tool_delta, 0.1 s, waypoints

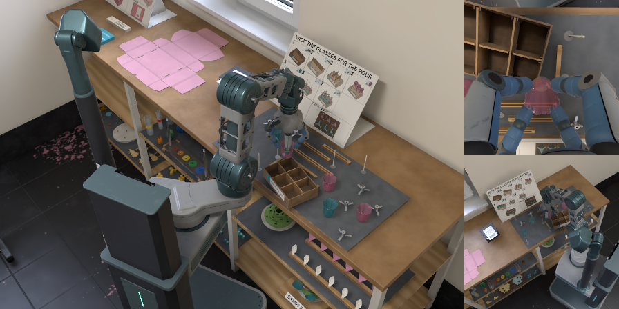R 145 1263 1325, 0 100 0, 8 0 100, 42, tips 0 -31 157, 31 0 157, 0 30 157, -30 0 157. Base. Camera 1385, -3 70 71, 100 4 0

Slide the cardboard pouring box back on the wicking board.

R500500508500500501486t500506498i489500496m500489496r511500496 B500500499
